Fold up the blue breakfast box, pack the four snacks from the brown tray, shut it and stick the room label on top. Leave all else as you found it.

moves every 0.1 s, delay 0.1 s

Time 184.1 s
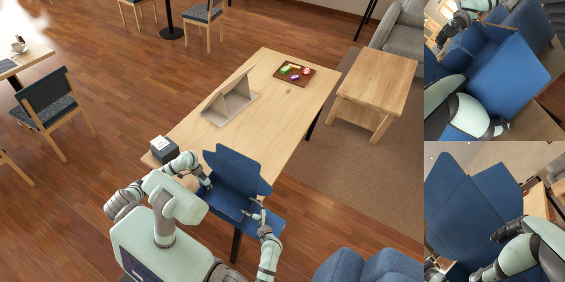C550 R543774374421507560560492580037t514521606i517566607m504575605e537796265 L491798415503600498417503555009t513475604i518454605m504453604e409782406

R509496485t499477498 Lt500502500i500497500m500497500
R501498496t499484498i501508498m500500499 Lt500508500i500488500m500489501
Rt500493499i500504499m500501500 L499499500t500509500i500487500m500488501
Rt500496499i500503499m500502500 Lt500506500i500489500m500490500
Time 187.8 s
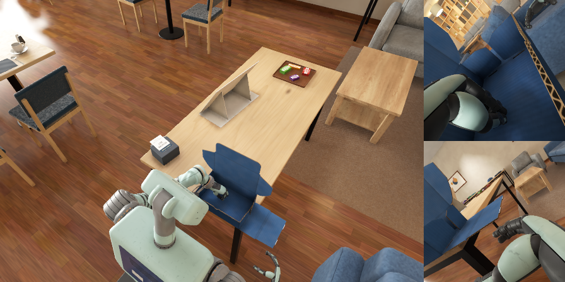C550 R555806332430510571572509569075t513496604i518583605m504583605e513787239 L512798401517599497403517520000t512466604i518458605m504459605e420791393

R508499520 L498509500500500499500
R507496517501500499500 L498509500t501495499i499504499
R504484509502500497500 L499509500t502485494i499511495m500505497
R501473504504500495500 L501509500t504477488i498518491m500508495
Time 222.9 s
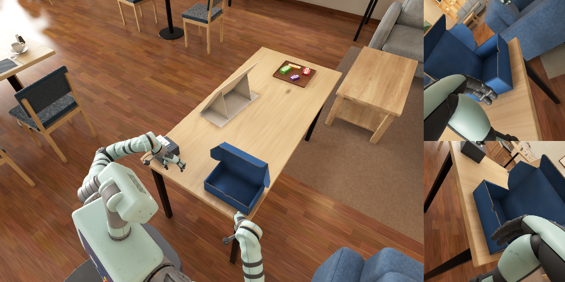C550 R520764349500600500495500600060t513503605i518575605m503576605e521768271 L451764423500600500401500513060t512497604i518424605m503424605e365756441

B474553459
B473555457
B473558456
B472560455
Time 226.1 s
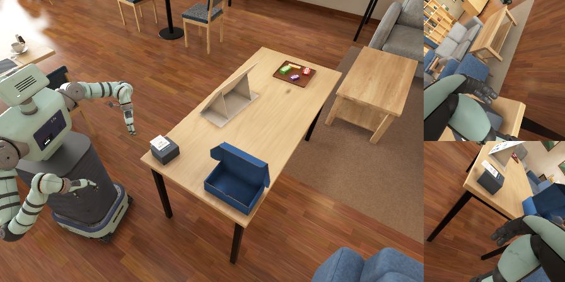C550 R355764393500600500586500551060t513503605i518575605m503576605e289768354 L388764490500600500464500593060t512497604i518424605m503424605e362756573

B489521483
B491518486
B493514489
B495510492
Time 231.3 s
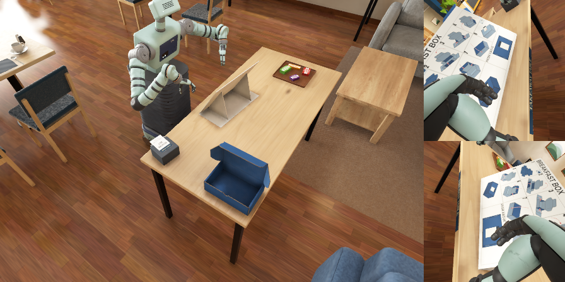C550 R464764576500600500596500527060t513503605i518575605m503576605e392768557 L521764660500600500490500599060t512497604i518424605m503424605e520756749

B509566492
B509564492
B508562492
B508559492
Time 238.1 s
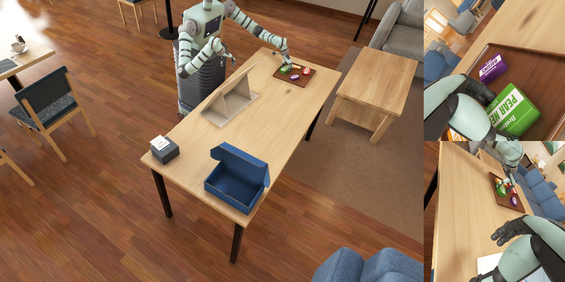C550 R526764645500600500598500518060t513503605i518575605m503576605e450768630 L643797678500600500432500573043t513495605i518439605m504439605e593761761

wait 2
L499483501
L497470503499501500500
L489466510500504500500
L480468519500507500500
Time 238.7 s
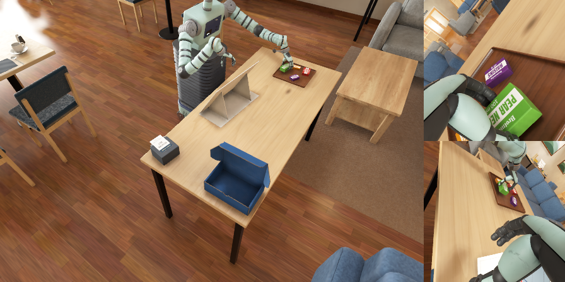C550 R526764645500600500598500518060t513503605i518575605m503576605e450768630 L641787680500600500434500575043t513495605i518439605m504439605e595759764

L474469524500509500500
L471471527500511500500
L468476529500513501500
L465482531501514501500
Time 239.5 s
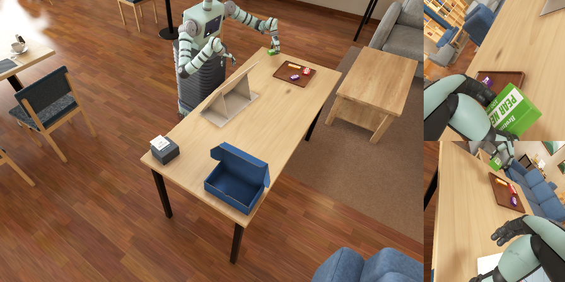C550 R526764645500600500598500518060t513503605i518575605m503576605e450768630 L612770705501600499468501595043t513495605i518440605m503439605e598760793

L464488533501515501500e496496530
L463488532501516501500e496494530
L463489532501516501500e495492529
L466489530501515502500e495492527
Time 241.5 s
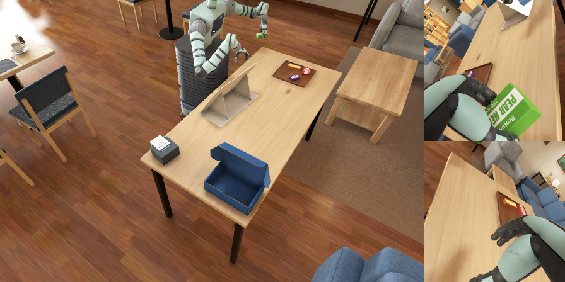C550 R558764665500600500591500541060t513503605i518575605m503576605e492768633 L603764757500600500475500597043t513495605i518440605m503439605e585756845

B509519573
B509520577
B509520579
B509521579
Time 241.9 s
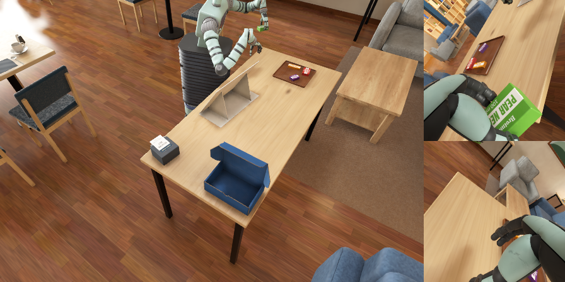C550 R585764691500600500579500561060t513503605i518575605m503576605e528768645 L607764791500600500454500589043t513495605i518440605m503439605e568756873

B509521578
Lt502483499i499511498m500506498 B509520576
B508519574
B508518570
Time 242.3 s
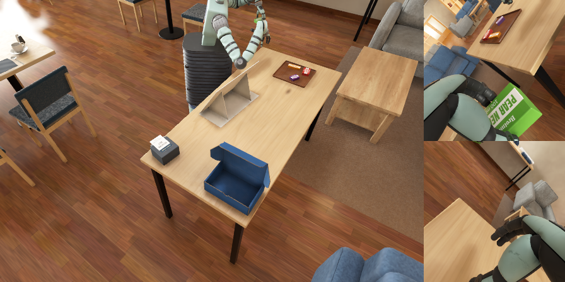C550 R605764724500600500563500578060t513503605i518575605m503576605e561768665 L603764826500600500434500575043t513495605i518439605m503439605e545756896

B508517565
B507515559
B506513552
B506512545
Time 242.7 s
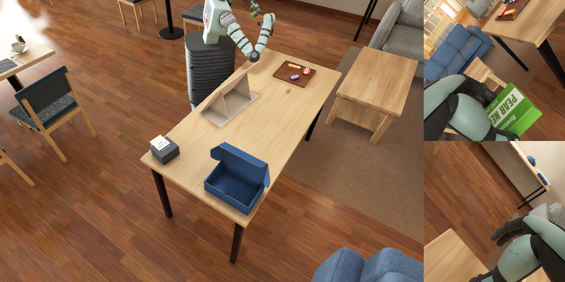C550 R616764756500600500545500589060t513503605i518575605m503576605e582768686 L592764856500600500419500559043t514495605i518439605m503439605e524756910

B505510537
B503507528
B502504519
Lt500483498 B501502510
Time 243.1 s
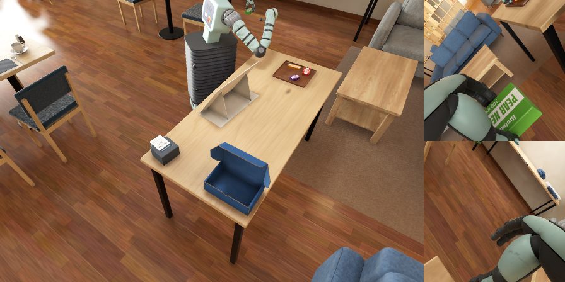C550 R618764771500600500536501593060t513503605i518575605m503576605e591768697 L585764867500600500414500551043t514495605i518439605m503439605e513756915

hold
hold
hold
hold
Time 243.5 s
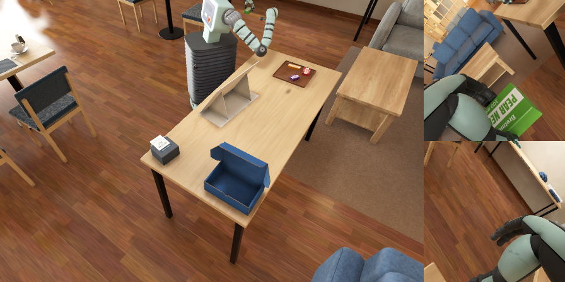C550 R618764771500600500536500593060t513503605i518575605m503576605e592768698 L584764867500600500414500551043t513495604i518439605m503439605e512756916

R501499497500501500500t500499500i500502500m500501500
R508500483500508500500t500496500i500504500m500504500
R516502468500514500500i500504500e484503483
R520503461500517500500t500498500e481506483
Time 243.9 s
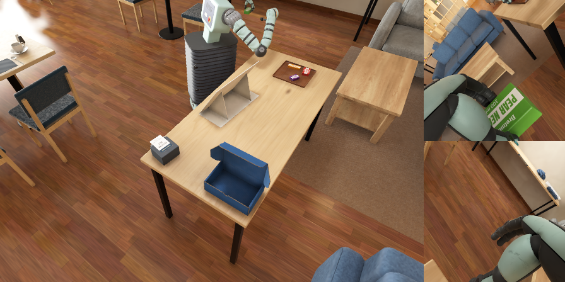C550 R622765764499600500546500589067t512499605i518579605m503579605e588769694 L585764868500600500414500551043t513495604i518440605m503439605e512756915

R520504460500518500500e482505485
R520504461499518499500e483504487
R520503462499518499500e485503489
R521503461499518500500e487503492
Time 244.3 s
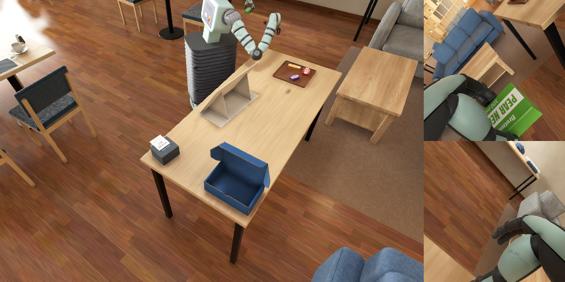C550 R631767746500600501568500573068t512499605i518579605m503580605e580770687 L585764867500600500414500551043t513495604i518440605m503439605e512756915

R521504461499517500500e490503494 Lt499483499
R520503461499518499500e491503496
R520503461499518499500e493503498
R521503461499518500500e495503499
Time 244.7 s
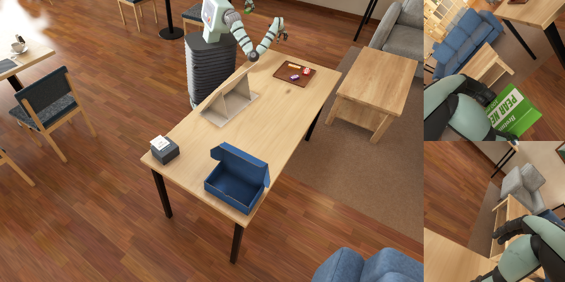C550 R641769729500600501585500552068t512499605i518579605m503580605e575772685 L585764867500600500414500551043t512495604i518440605m503439605e512756915

R520504461499518500500e498503500
R520503461499518499500e499502501
R521503461499518499500e501501502
R520503462499518499500e504500503
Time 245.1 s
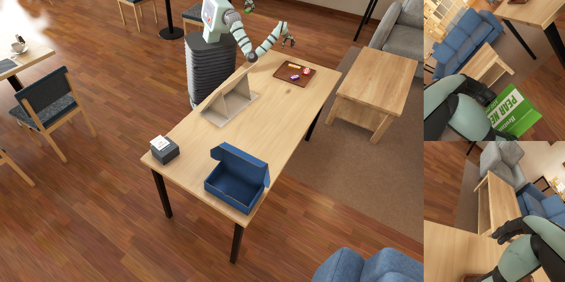C550 R650771711499600501596500527068t512499605i518579605m503580605e574772685 L585764867500600500414500551043t512495604i518440605m503439605e512756915

R520503462499518499500e505499503
R521503462499518499500e507498503
R520503462499518499500e509496503
R520503461499518500500e510495503 Lt502483499
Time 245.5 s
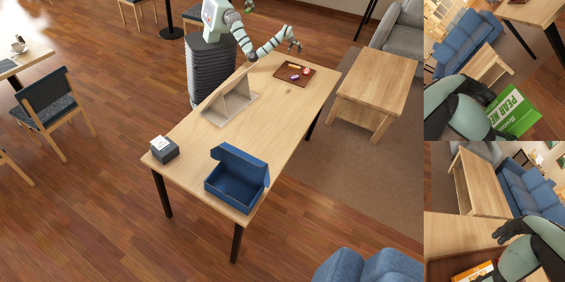C550 R659773694499600501600501500068t512499605i518579605m503580605e577771686 L585764867500600500414500551043t512495604i518440605m503439605e512756916

R520502461499518499500
R520502462499518499500
R520503462499518499500
R521503462499518499500
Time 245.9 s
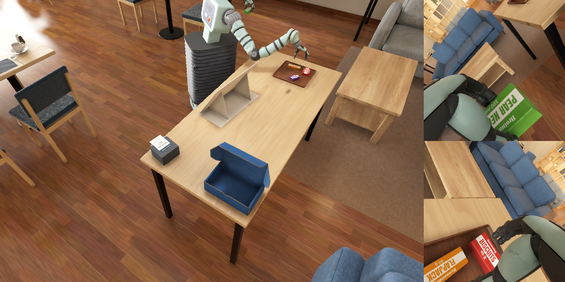C550 R667775679499600501597501477068t512499605i518579605m503580605e582766686 L585764867500600500414500551043t513495604i518440605m503439605e512756916

R519502465499516499500
R511500479498510499500
R503499494
R499498499499501499500
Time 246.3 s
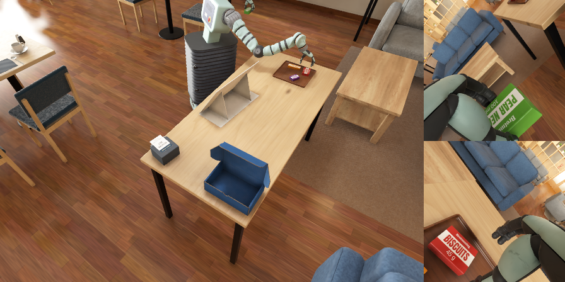C550 R674776667499600500591501459068t512499605i518579605m503580605e586762686 L585764867500600500414500551043t513495604i518440605m503439605e512756916

hold
hold
hold
R499498502
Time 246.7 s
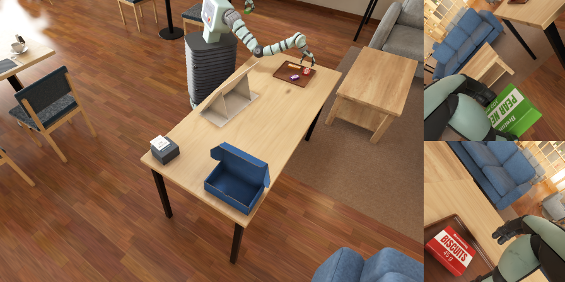C550 R674776667500600500591500459068t512499605i518579605m503580605e586762686 L585764867500600500414500551043t513495604i518440605m503439605e512756916

hold
R499498501
R499498501
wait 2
R507509506
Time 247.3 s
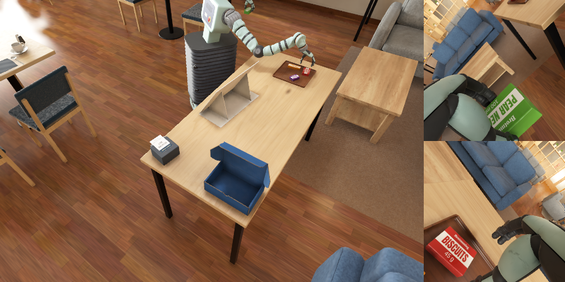C550 R674776668500600500591500459068t512499605i518579605m503580605e586762686 L585764867500600500414500551043t513495604i518440605m503439605e512756916

R515521512
R516525514500500500500
R512525512
R506525506
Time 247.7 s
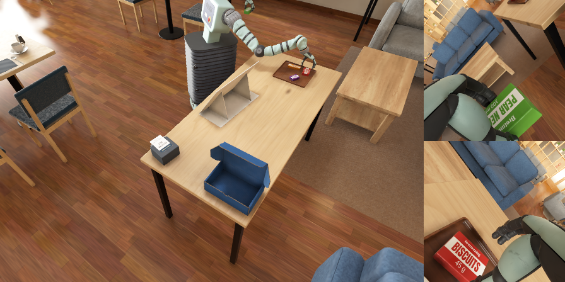C550 R681787672499600500591500458068t512499605i518579605m503580605e589764691 L585764867500600500414500551043t513495604i518440605m503439605e512756916

R501525502t500501500i500497500m500497500
R498519500t500504500i500495500m500495500
R498512500i500495500m500495500
R499506501t500503500i500495500m500495500
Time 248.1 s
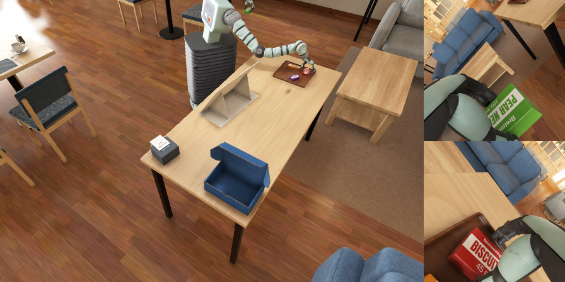C550 R681797673500600500591500459060t513502605i518575605m503575605e588767692 L585764867500600500414500551043t513495604i518440605m503439605e512756916

Rt500503500i500495500m500495500
Rt500503500i500495500m500495500
Rt500503500i500495500m500495500
Rt500503500i500495500m500495500
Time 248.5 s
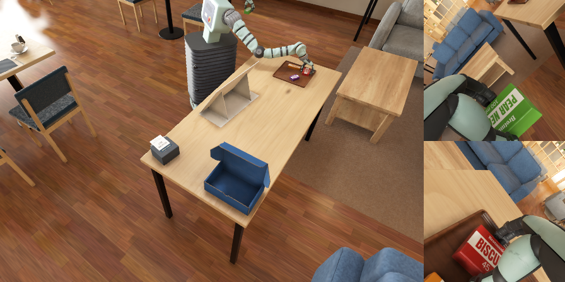C550 R681797673500600500591500459053t513505605i518570605m503570605e588767692 L585764867500600500414500551043t513495604i518440605m503439605e512756916

R499499500t500503500i500495500m500495500
Rt500499500i500499500m501500500
Rt500506500i500497500m500499500
Rt501513499i500493499m500497499
Rt501518499i500490499m500495499
R498496500m500495499
R499483500t501517498i500488498m500493499
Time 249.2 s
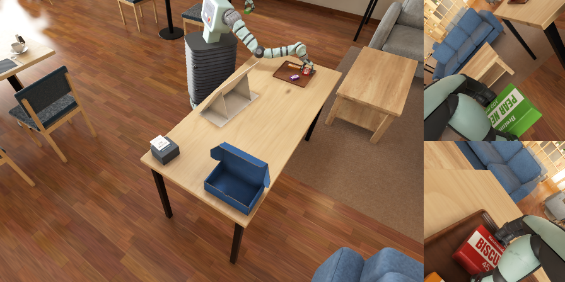C550 R681797673500600500591500459047t513507605i518567605m503567605e588767692 L585764867500600500414500551043t513495604i518440605m503439605e512756916

R498470502500499500500
R489468515500494500500
R480472529500488500500
R475476537500485500500
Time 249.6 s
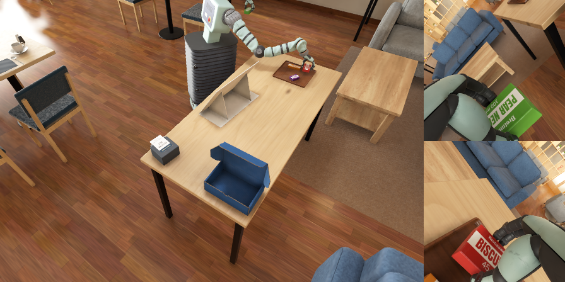C550 R678787678500600500593500465047t513507605i518566605m503566605e586768690 L585764867500600500414500551043t513495604i518440605m503439605e512756916

R474478540501483501500
R474479540501482501500
R474481540501482501500
R474485538501482501500
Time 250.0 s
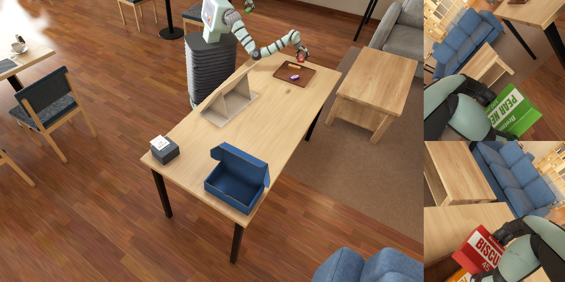C550 R666777697501600499600499493047t513507605i518566605m503566605e581772690 L585764867500600500414500551043t513495604i518440605m503439605e512756916

R475490537501482501500
R476492536501482501500e496505501
R476492536501481501500e497504502
R476493536500481501500e498501500
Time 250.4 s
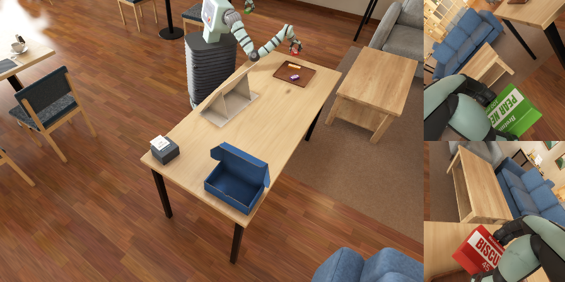C550 R657774711501600500599499517047t513507605i518566605m503566605e578774689 L585764867500600500414500551043t513495604i518440605m503439605e512756916

R476493536500482501500e499500500
R476493536501482501500e501499500
R476492537501481501500e503498500
R476492537501481501500e505498502
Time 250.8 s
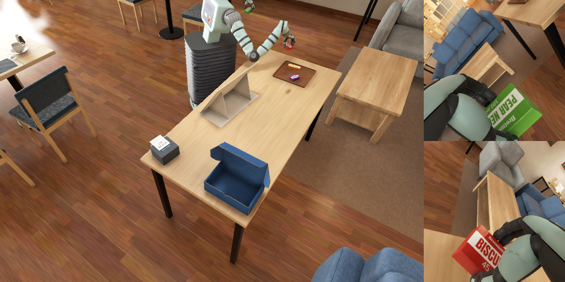C550 R647771727500600499590500543047t513507605i518566605m503566605e578773689 L585764867500600500414500551043t513495604i518440605m503439605e512756915

R476492536501482501500e506498503
R476493536501482501500
R476493536501481500500
R476492536501481500500e512497508
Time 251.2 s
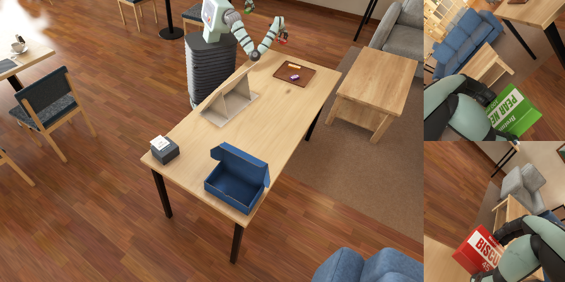C550 R636768746501600499572500569047t513507605i518566605m503566605e581772690 L585764867500600500414500551043t513495604i518440605m503439605e512756915

R476492536501482501500e514497511
R476493536501482501500e516497513
R476492536501481501500e517496515
R476492537501481501500e518496518
